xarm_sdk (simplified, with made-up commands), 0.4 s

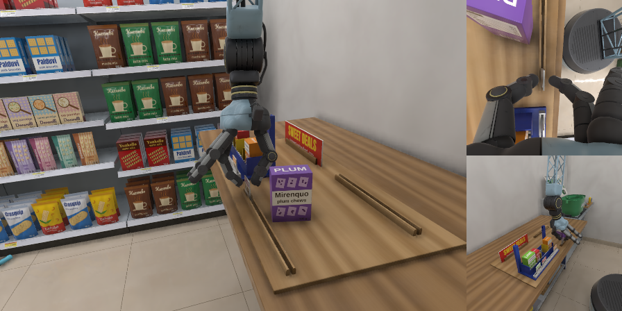R 583 49 861, -19 -25 -95, -94 32 10, 19, tips 0 -23 176, 30 120 161, 0 19 177, -30 122 159. Camera 303 -426 1126, 44 83 -36, 87 -49 -7
arm.set_servo_cartesian([583.1, 49.1, 861.4, 173.9, -16.9, -107.0])
arm.set_gripper_position(103)
arm.move_thumb(0.0, -23.0, 175.6)
arm.move_index(30.3, 120.4, 160.9)
arm.move_middle(0.0, 18.8, 177.4)
arm.move_ring(-30.3, 122.0, 159.5)

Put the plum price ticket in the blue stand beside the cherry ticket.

arm.set_servo_cartesian([583.5, 49.4, 856.1, 174.0, -16.9, -107.0])
arm.set_gripper_position(100)
arm.move_thumb(0.0, -22.1, 175.6)
arm.move_index(30.3, 124.4, 157.0)
arm.move_middle(0.0, 19.7, 177.9)
arm.move_ring(-30.3, 124.9, 156.6)
